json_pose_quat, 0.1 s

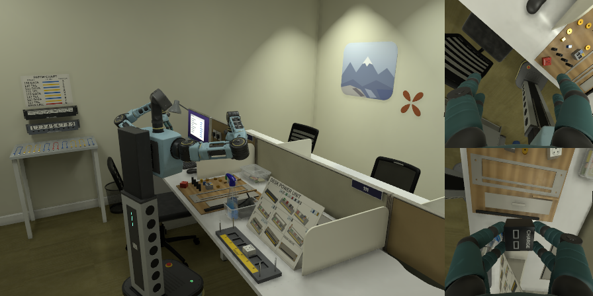R 410 -244 1073, 1 1 -100, 98 -21 1, 38, tips 19 -26 130, 19 28 131, -19 28 131, -19 -27 131. L 309 322 1126, 0 0 -100, 34 -94 0, 112, tips 19 66 131, 19 -66 131, -19 -66 131, -19 66 131. Base. Camera -986 -1552 1672, 68 68 -28, 70 -71 -2
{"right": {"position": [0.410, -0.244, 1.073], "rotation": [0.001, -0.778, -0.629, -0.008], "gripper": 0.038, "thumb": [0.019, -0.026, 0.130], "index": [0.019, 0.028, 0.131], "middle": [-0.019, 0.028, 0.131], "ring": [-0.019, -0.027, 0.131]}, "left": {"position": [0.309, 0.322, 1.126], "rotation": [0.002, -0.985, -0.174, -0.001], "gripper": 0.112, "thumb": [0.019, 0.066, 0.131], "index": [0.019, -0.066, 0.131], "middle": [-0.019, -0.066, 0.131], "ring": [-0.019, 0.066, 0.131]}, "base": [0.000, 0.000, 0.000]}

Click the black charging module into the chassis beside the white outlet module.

{"right": {"position": [0.379, -0.333, 1.073], "rotation": [0.001, -0.783, -0.622, -0.003], "gripper": 0.023, "thumb": [0.019, 0.002, 0.119], "index": [0.019, -0.015, 0.108], "middle": [-0.019, -0.015, 0.109], "ring": [-0.019, 0.015, 0.109]}, "left": {"position": [0.309, 0.322, 1.127]}}
